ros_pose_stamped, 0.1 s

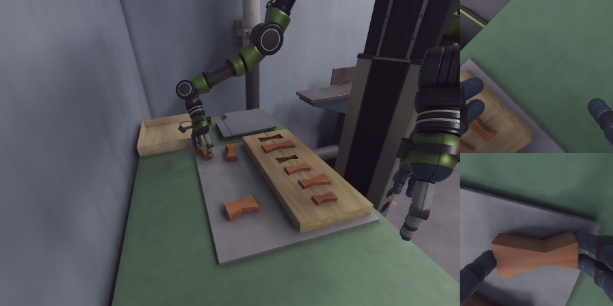R 545 -301 41, 0 0 -100, 8 -100 0, 71, tips 0 -44 145, 12 44 147, -12 44 146. L 403 339 180, 0 0 -100, 87 50 0, 98, tips 0 58 145, 12 -57 147, -12 -57 147. Base. Camera 806 450 499, -38 -76 -52, -87 49 -7
right_pose: {position: {x: 0.5446, y: -0.3010, z: 0.0407}, orientation: {x: -0.999, y: -0.042, z: -0.002, w: 0.002}}
right_gripper: {position: 0.0708}
right_thumb: {thumb_x: 0.0000, thumb_y: -0.0443, thumb_z: 0.1450}
right_index: {index_x: 0.0115, index_y: 0.0437, index_z: 0.1466}
right_middle: {middle_x: -0.0115, middle_y: 0.0436, middle_z: 0.1465}
left_pose: {position: {x: 0.4033, y: 0.3388, z: 0.1802}, orientation: {x: -0.501, y: -0.865, z: 0.001, w: 0.002}}
left_gripper: {position: 0.0977}
left_thumb: {thumb_x: 0.0000, thumb_y: 0.0580, thumb_z: 0.1453}
left_index: {index_x: 0.0115, index_y: -0.0569, index_z: 0.1468}
left_middle: {middle_x: -0.0115, middle_y: -0.0568, middle_z: 0.1470}
base: {forward: 0.0000, left: 0.0000, turn_left: 0.000}

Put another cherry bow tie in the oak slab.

right_pose: {position: {x: 0.5442, y: -0.3006, z: 0.0538}, orientation: {x: -0.999, y: -0.044, z: -0.001, w: 0.002}}
right_gripper: {position: 0.0558}
right_thumb: {thumb_x: 0.0000, thumb_y: -0.0251, thumb_z: 0.1432}
right_index: {index_x: 0.0115, index_y: 0.0277, index_z: 0.1456}
right_middle: {middle_x: -0.0115, middle_y: 0.0276, middle_z: 0.1455}
left_pose: {position: {x: 0.4032, y: 0.3386, z: 0.1804}, orientation: {x: -0.501, y: -0.865, z: 0.001, w: 0.002}}
left_gripper: {position: 0.0979}
left_thumb: {thumb_x: 0.0000, thumb_y: 0.0582, thumb_z: 0.1453}
left_index: {index_x: 0.0115, index_y: -0.0570, index_z: 0.1467}
left_middle: {middle_x: -0.0115, middle_y: -0.0572, middle_z: 0.1470}
base: {forward: -0.0001, left: 0.0000, turn_left: 0.000}
